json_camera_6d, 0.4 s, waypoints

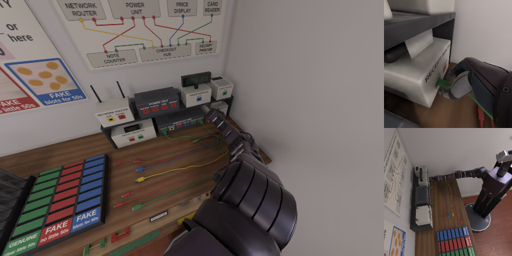R 165 -72 881, -21 19 96, 94 -24 25, 17, tips 12 20 104, 13 61 106, 5 37 56, -8 35 50, -18 34 45. Base. Head -52 45. Camera 623, 0 -71 -71
{"arm": {"position": [0.165, -0.072, 0.881], "rotation": [-0.279, -0.952, 0.125, 0.938, -0.242, 0.247], "gripper": 0.017, "thumb": [0.012, 0.020, 0.104], "index": [0.013, 0.061, 0.106], "middle": [0.005, 0.037, 0.056], "ring": [-0.008, 0.035, 0.050], "little": [-0.018, 0.034, 0.045]}, "base": [0.000, 0.000, 0.000], "head": [-0.908, 0.784]}

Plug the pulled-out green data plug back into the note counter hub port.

{"arm": {"position": [0.169, -0.077, 0.838], "rotation": [-0.382, -0.920, 0.092, 0.874, -0.326, 0.361], "gripper": 0.017, "thumb": [0.012, 0.019, 0.104], "index": [0.013, 0.060, 0.105], "middle": [0.005, 0.037, 0.062], "ring": [-0.008, 0.035, 0.053], "little": [-0.017, 0.032, 0.049]}, "base": [0.000, 0.000, -0.001], "head": [-0.906, 0.784]}
